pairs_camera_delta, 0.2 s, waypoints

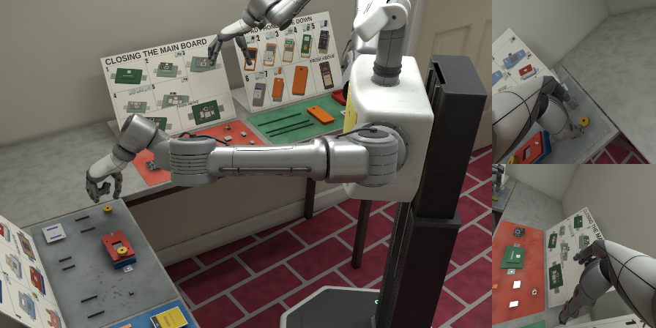R -50 -337 1948, -1 82 58, -100 -6 7, 104, tips 9 -10 133, 25 112 135, 7 113 135, -11 113 131. L -393 91 1657, -1 82 58, 94 -20 29, 21, tips 14 -25 134, 16 -77 135, 7 -47 80, -11 -43 71. Base. Camera 1096, 1 -81 -58

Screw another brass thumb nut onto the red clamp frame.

R: position x=+0 y=+0 z=-1 rotation rx=+0.1 ry=-0.1 rz=+0.0 thumb thumb_x=+0 thumb_y=+0 thumb_z=+0 | L: position x=+0 y=+7 z=+4 rotation rx=+0.0 ry=+0.0 rz=+0.4 grip=-1 thumb thumb_x=+0 thumb_y=+0 thumb_z=+0 index index_x=+0 index_y=+1 index_z=+0 middle middle_x=+0 middle_y=+1 middle_z=+1 ring ring_x=+0 ring_y=+0 ring_z=+0 | base forward=+0 left=+0 turn_left=+0.0
